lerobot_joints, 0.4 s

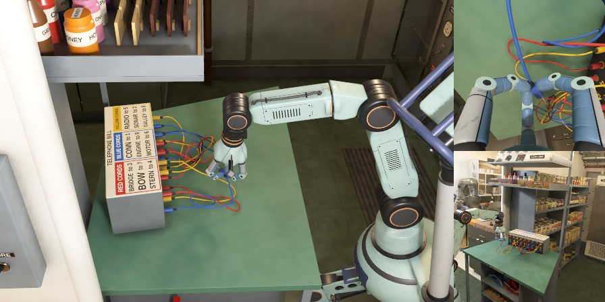R joints 2 3 85 -6 74 31, 481 -46 117, 9 -12 -99, 84 -52 14, 6, tips 0 -6 131, 13 12 132, -9 1 131. Torso joints 82. Base. Camera 534 1001 1112, -4 -76 -65, -100 4 2
{"j1.pos": 2.4, "j2.pos": 3.1, "j3.pos": 84.7, "j4.pos": -6.2, "j5.pos": 74.0, "j6.pos": 31.3, "grip.pos": 4, "thumb_x.pos": 0.0, "thumb_y.pos": -6.3, "thumb_z.pos": 131.1, "index_x.pos": 13.0, "index_y.pos": 11.8, "index_z.pos": 131.5, "middle_x.pos": -8.5, "middle_y.pos": 1.0, "middle_z.pos": 130.6, "t1.pos": 81.6, "forward.pos": 0.0, "left.pos": 0.0, "turn_left.pos": 0.0}

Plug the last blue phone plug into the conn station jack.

{"j1.pos": 7.0, "j2.pos": 7.0, "j3.pos": 81.2, "j4.pos": 4.2, "j5.pos": 66.8, "j6.pos": -12.1, "grip.pos": 0, "thumb_x.pos": 0.0, "thumb_y.pos": 3.2, "thumb_z.pos": 124.7, "index_x.pos": 0.9, "index_y.pos": 0.8, "index_z.pos": 122.5, "middle_x.pos": 3.5, "middle_y.pos": -2.0, "middle_z.pos": 122.1, "t1.pos": 81.6, "forward.pos": 0.0, "left.pos": 0.0, "turn_left.pos": 0.0}
